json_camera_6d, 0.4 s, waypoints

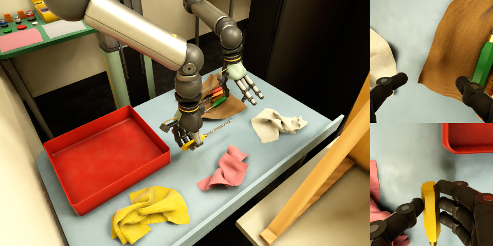R 14 65 833, 2 73 69, -62 -53 58, 15, tips 0 -17 145, 23 15 147, 0 15 147, -23 14 147. L 200 -107 1007, 17 81 56, -70 -30 65, 60, tips 0 40 145, 23 -100 131, 0 -37 146, -23 -103 129. Base. Camera 714, -2 -71 -70
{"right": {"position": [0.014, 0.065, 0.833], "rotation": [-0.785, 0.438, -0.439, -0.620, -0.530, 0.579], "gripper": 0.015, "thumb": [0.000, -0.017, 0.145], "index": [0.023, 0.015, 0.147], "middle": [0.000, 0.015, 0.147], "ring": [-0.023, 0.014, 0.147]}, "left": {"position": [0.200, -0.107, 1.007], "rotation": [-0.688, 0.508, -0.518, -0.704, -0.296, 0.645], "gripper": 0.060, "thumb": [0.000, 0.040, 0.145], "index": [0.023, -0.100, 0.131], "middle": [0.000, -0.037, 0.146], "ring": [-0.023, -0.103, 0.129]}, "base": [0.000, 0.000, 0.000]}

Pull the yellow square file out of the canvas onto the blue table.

{"right": {"position": [0.031, 0.100, 0.851], "rotation": [-0.794, 0.422, -0.437, -0.607, -0.525, 0.597], "gripper": 0.000, "thumb": [0.000, 0.004, 0.135], "index": [0.023, 0.002, 0.142], "middle": [0.000, 0.003, 0.142], "ring": [-0.023, 0.005, 0.143]}, "left": {"position": [0.152, -0.121, 1.016], "rotation": [-0.703, 0.501, -0.504, -0.708, -0.428, 0.562], "gripper": 0.060, "thumb": [0.000, 0.039, 0.145], "index": [0.023, -0.103, 0.128], "middle": [0.000, -0.038, 0.146], "ring": [-0.023, -0.103, 0.129]}, "base": [0.000, 0.000, 0.000]}
